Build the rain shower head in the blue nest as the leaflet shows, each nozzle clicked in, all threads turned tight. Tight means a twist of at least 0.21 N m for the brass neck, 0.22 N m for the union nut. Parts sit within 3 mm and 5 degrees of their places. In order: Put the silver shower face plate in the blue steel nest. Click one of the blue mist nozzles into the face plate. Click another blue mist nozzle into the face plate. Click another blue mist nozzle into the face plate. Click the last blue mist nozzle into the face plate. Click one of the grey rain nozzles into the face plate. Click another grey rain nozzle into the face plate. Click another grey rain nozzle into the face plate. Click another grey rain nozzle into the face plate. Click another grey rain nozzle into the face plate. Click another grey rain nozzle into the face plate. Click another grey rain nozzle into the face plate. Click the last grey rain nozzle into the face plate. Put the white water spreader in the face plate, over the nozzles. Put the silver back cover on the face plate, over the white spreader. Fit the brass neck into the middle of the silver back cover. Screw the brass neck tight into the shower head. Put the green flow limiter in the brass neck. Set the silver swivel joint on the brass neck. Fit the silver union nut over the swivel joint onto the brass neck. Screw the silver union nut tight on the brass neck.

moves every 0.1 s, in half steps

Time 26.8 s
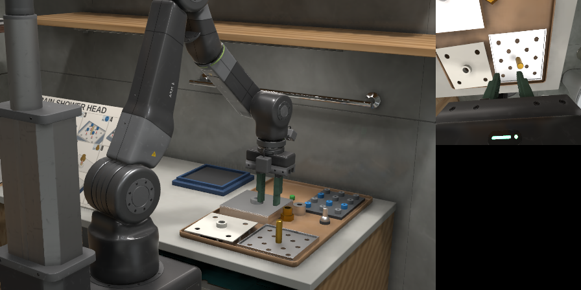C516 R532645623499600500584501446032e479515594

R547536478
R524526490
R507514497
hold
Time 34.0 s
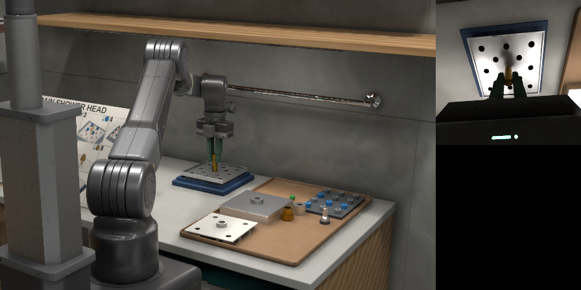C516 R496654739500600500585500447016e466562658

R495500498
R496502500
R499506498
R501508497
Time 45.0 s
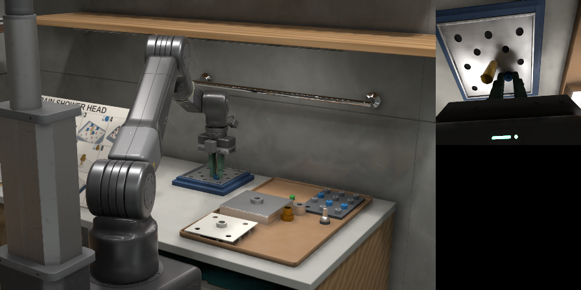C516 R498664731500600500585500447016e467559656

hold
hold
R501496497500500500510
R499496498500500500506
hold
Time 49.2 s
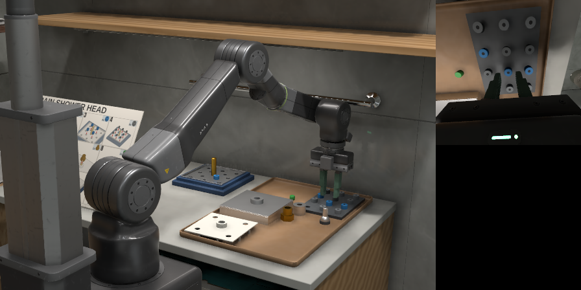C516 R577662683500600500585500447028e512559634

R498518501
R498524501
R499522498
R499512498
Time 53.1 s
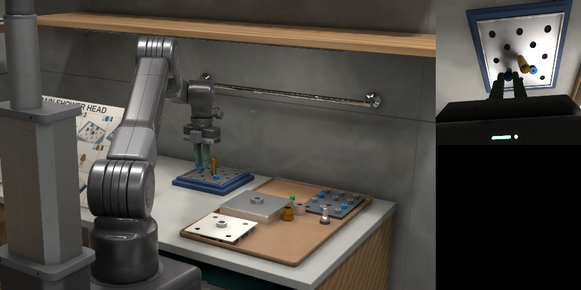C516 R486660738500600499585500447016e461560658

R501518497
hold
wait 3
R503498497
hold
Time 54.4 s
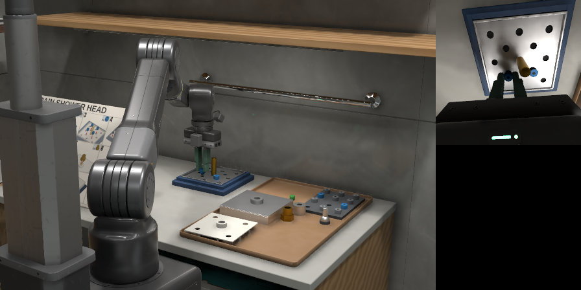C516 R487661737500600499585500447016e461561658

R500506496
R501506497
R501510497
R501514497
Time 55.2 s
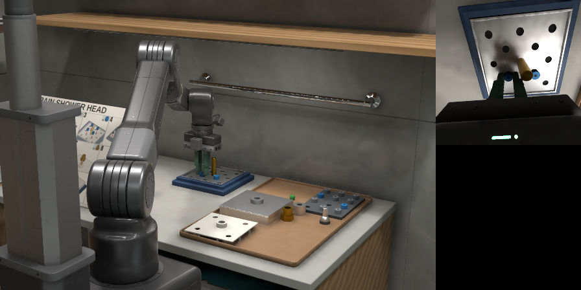C516 R487664737500600499585500447016e461563659

R499502498
R499496498
R500494496
hold
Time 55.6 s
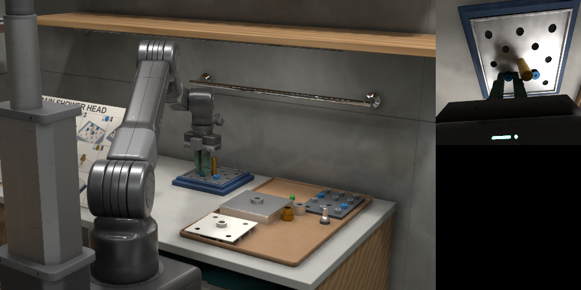C516 R487664737500600499585500447016e461563659

hold
R501494497500500500510
R499494498500500500506
hold
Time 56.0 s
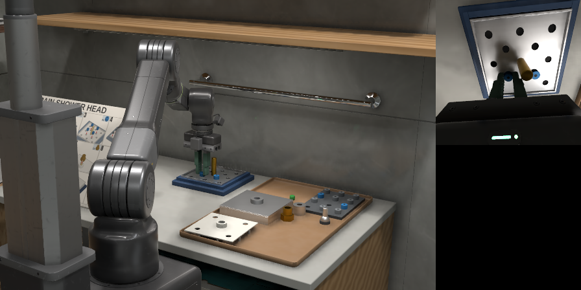C516 R487664737500600499585500447016e461562659

hold
R501498497
hold
R501498497
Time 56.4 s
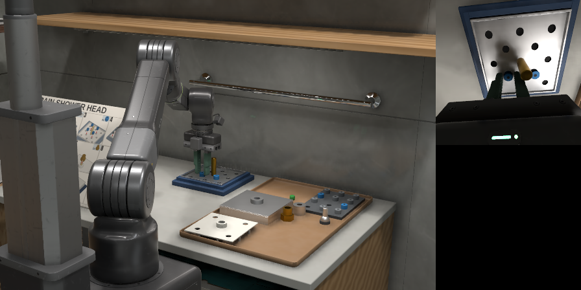C516 R487664737500600499585500447022e461562659

R501484497
R501468497
R501448497
R504434494
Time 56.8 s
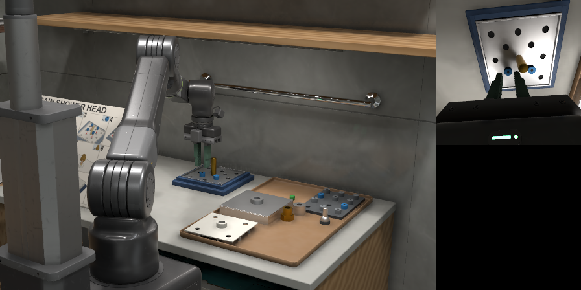C516 R487656737500600500585500447022e461560657

R523434488502500499500
R547444478502500499506
R573462467502500499500
R587476458502500499500
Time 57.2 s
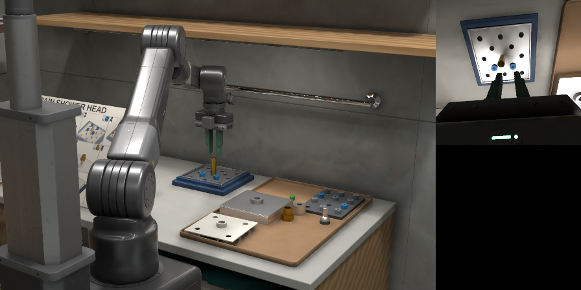C516 R498646732501600501585500447022e465553652

R596488455502500499500
R598496456503500497500
R598504456
R596506455502500499500
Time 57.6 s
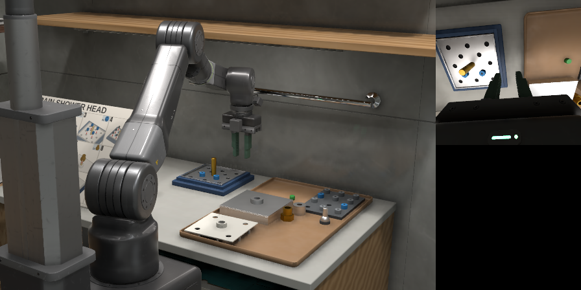C516 R517645724502600502585500447028e476550647

R598508454504500498500
R598510454
R597512456503500497500
R595516457
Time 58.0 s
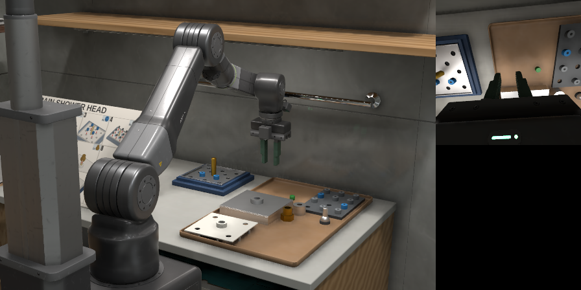C516 R538648715503600505585500447028e487550644

R594518455
R595518457502500499500
R595520457
R592526456
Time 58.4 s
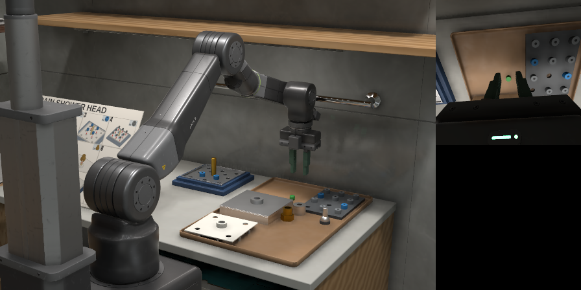C516 R561653705503600506585500447028e498555641

R581532461
R566534467
R543530479
R523524488
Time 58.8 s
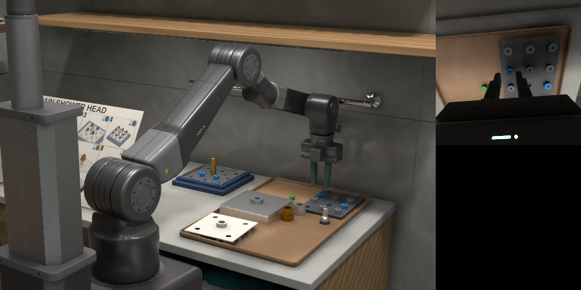C516 R574660699503600506585500447028e508562640

R507514495
hold
hold
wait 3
R496498502
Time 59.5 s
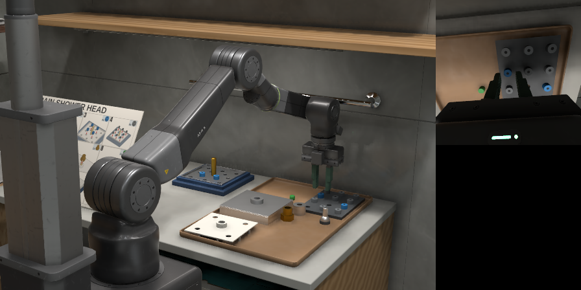C516 R574661699503600505585500447028e509564640

hold
hold
hold
R499508498
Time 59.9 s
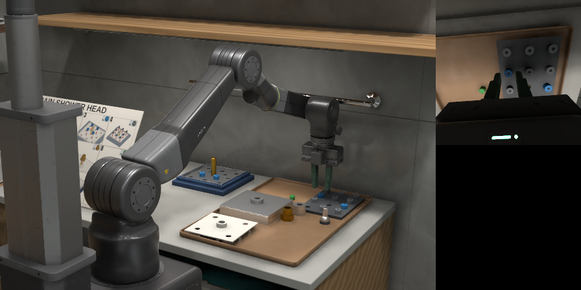C516 R574662699503600506585500447028e508564640

R498518496
R498524496
R499522498
hold
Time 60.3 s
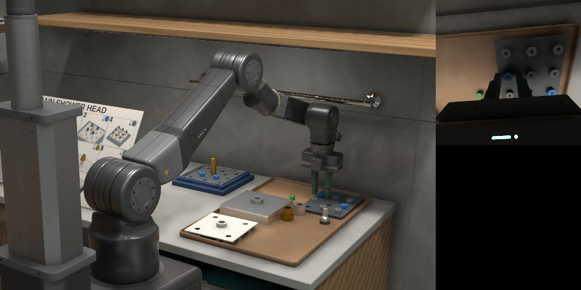C516 R574666699503600505585500447028e509566641

R497502499
R497498499
R497498499501500497472
hold
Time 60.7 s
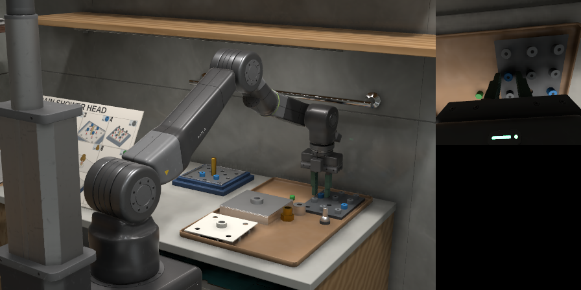C516 R574667699504600506585499447028e509566641

R499498498500500500500
hold
hold
R497500499
R497492499
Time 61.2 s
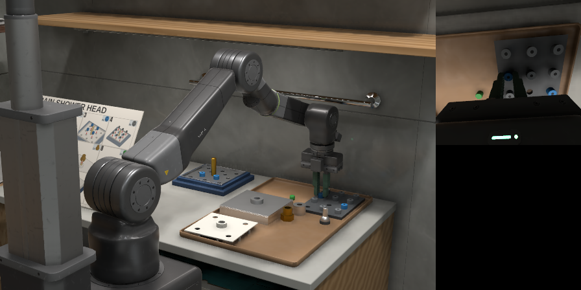C516 R574666699504600506585500447016e509566641

R497482499
R491470504
R475464513
R453466527
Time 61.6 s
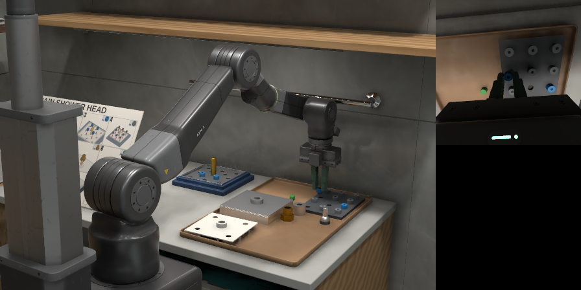C516 R573662700504600506585500447016e507563640

R432472540
R417480549
R412482553
R410488554
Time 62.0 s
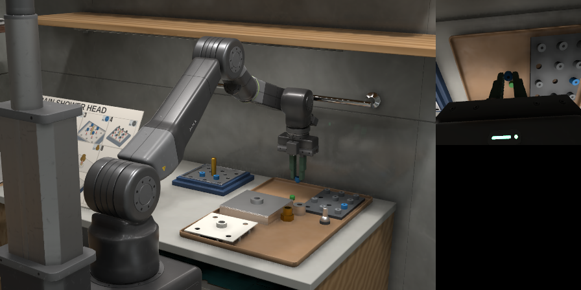C516 R556657710504600506585499447016e497558644

R410490554
R410492554
R409492552
R409496552
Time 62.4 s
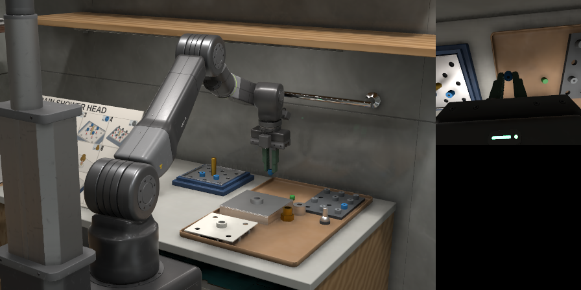C516 R539656721504600505585499447016e486557649

R410496554
R412500553
R412502553
R415508550
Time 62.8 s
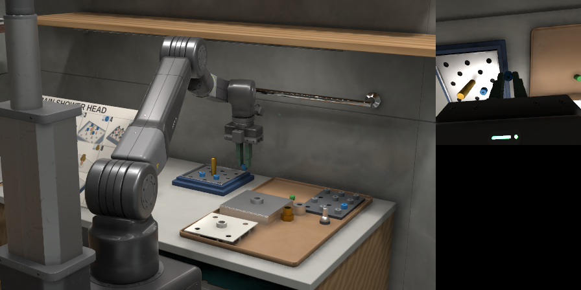C516 R519655732504600505585499447016e476560654

R425514543
R444520533
R468524518
R489518505
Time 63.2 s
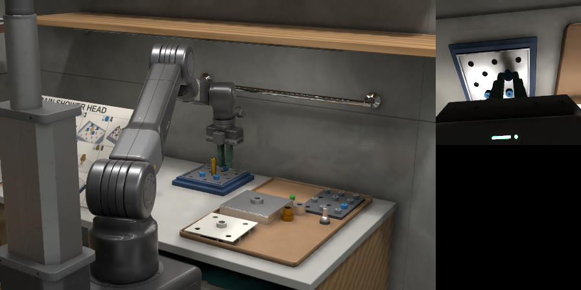C516 R505660742504600505585499447016e469565659

R497508499
hold
hold
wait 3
R503498497
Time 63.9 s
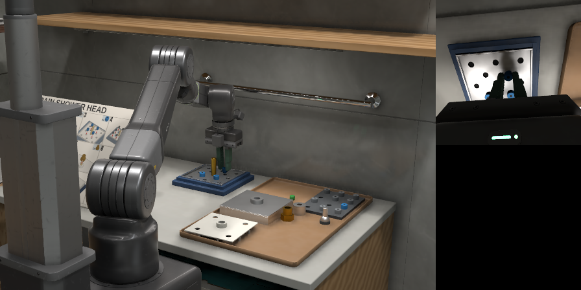C516 R504661742504600506585500447016e469566659

hold
R503498497
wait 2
R498500496
R498504496
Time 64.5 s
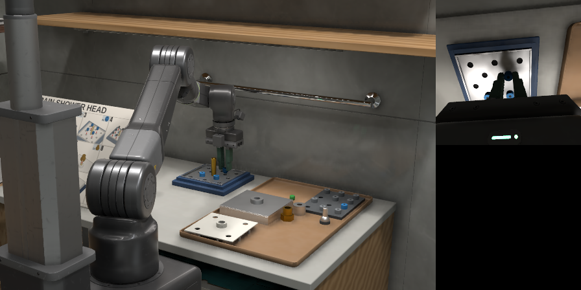C516 R505661741504600506585500447016e470566659

R501506497
R501508497
R501510497
R501514497
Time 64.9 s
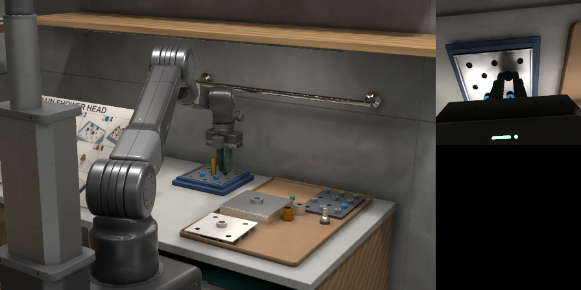C516 R505663741504600506585500447016e470566660

R501516497
R501518497
hold
hold
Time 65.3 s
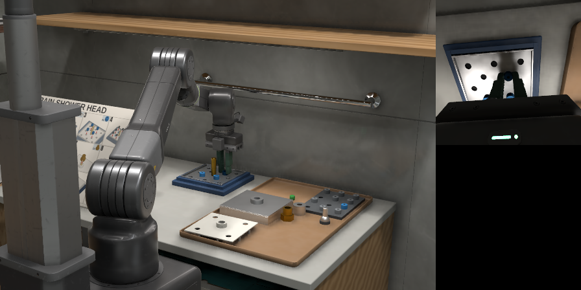C516 R505664741504600506585500447016e470567660

R501504497
R501498497
R501496497
hold
hold
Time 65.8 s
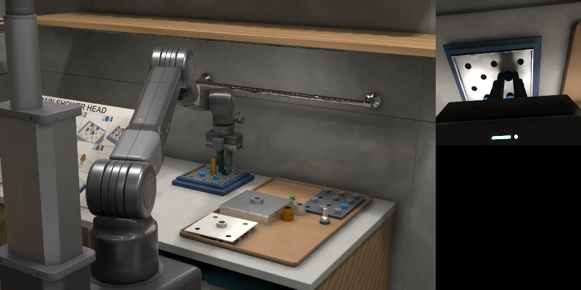C516 R505664742504600506585500447016e470567660

R500496496500500500510
R501496497500500500506
hold
hold
hold
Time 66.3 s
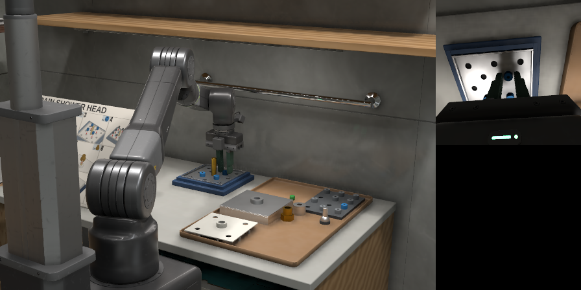C516 R505664742504600506585500447022e470567660

hold
R498492496
R498480496
R507468491
R523462482
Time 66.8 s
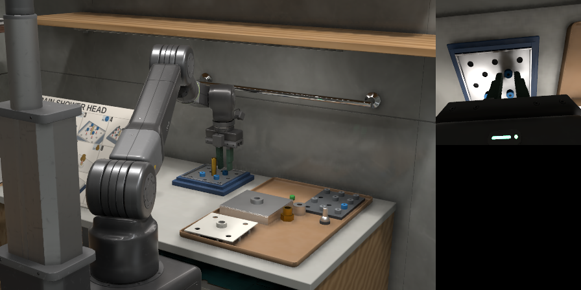C516 R505660741504600506585500447022e470565659

R544466466500500500506
R565472448
R577480436
R583484434
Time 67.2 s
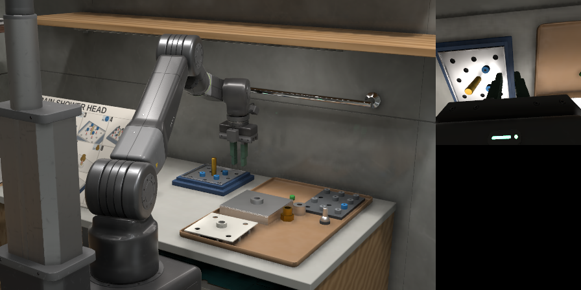C516 R515655733504600506585500447022e476557653

R583490434
R583494434
R583494434
R583496434
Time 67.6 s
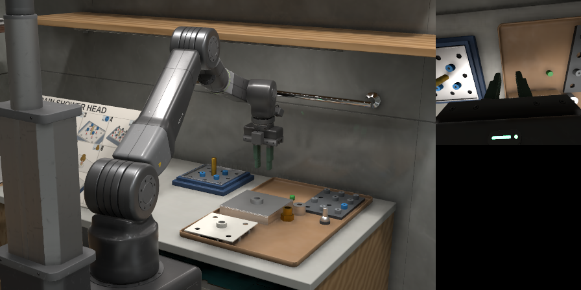C516 R533653719504600506585500447028e486553646

R582498432
R582498432
R582500432
R583502434
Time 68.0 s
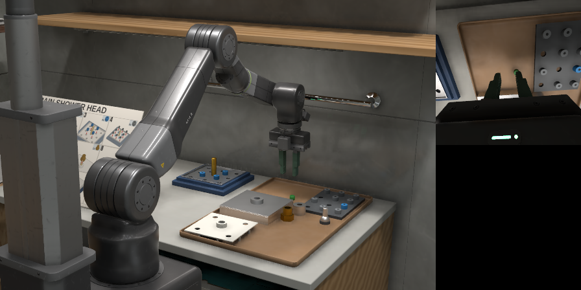C516 R551653705504600506585500447028e495551639

R583504434
R581504435
R581506435
R581510435
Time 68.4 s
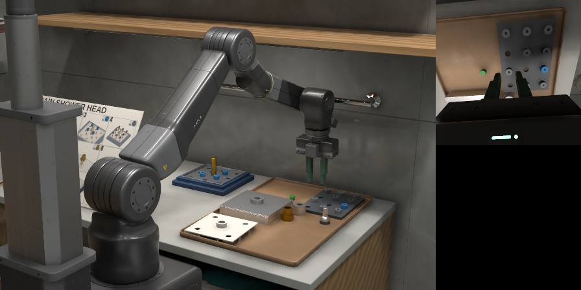C516 R571654690504600506585500447028e506552633

R576516439
R566522446
R548526460
R529524477
